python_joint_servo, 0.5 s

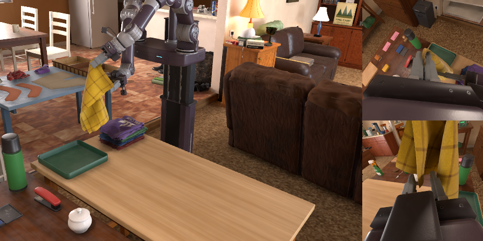R joints -36 46 47 66 21 -61 -7, 593 115 1180, 94 30 -17, 31 -95 0, 35. L joints 2 23 37 69 -105 -34 -137, 636 93 1300, 56 -52 -64, -82 -39 -41, 7. Torso joints 973. Base. Camera 1645 1269 1711, -75 -52 -40, -58 81 5
right.servo_j([-0.632, 0.809, 0.823, 1.151, 0.361, -1.061, -0.128])
right.gripper.move(0.035)
left.servo_j([0.042, 0.404, 0.647, 1.212, -1.831, -0.598, -2.394])
left.gripper.move(0.007)
torso.move(0.973)
base.move(0.000, 0.000, 0.000)

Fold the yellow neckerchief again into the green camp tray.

right.servo_j([-0.651, 0.760, 0.856, 1.203, 0.384, -1.096, -0.124])
right.gripper.move(0.043)
left.servo_j([0.041, 0.397, 0.657, 1.215, -1.810, -0.590, -2.397])
